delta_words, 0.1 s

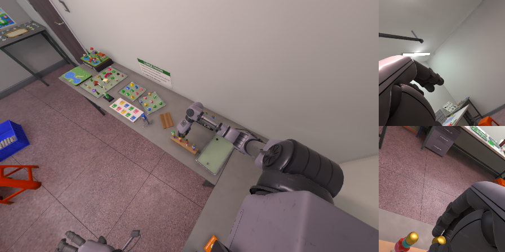R -32 788 382, 0 100 0, -79 0 -62, 8, tips 15 35 124, 21 58 125, 5 58 126, -12 43 56, -28 40 51. L -378 599 -125, -77 61 19, 58 79 -19, 96, tips 15 12 123, 26 -105 124, 5 -106 125, -16 -106 122, -40 -102 103. Base. Camera 983, 0 87 50, 100 0 0

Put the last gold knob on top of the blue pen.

R left 45 down 2 away 25 tipaway 1 ccw 6 close 8t501510497i500495498m500494498r500499500l500500500 L right 0 tipaway 0 B500500500
